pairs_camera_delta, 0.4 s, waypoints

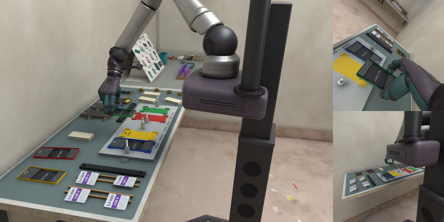R -218 -6 1193, -2 93 37, -22 36 -91, 58, tips 15 9 124, 23 81 125, 6 81 125, -10 42 56, -22 42 51. Base. Camera 573, 1 -92 -39

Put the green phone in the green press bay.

position x=+88 y=-53 z=+136 rotation rx=+0.3 ry=-0.4 rz=-0.7 grip=-15 thumb thumb_x=+1 thumb_y=+20 thumb_z=-2 index index_x=-1 index_y=-9 index_z=-1 middle middle_x=+1 middle_y=-9 middle_z=-2 ring ring_x=+0 ring_y=+0 ring_z=+0 little little_x=+1 little_y=+0 little_z=+0 | base forward=+0 left=+0 turn_left=+0.0
